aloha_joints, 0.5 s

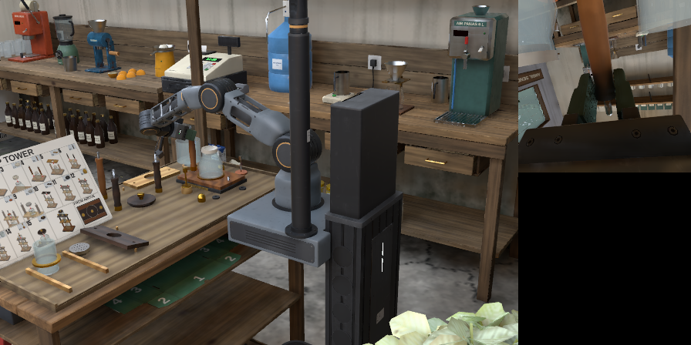R joints -2 58 60 -62 86 120, 632 -147 185, -14 -89 -44, 99 -15 0, 24. Torso joints 537. Base. Camera -904 1451 833, 57 -75 -34, -80 -60 -4
[-0.033, 1.018, 1.049, -1.087, 1.508, 2.099, 0.25, 0.537, 0.000, 0.000, 0.000]

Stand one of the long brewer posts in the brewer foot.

[-0.031, 1.026, 1.049, -1.085, 1.499, 2.108, 0.42, 0.537, 0.000, 0.000, 0.000]
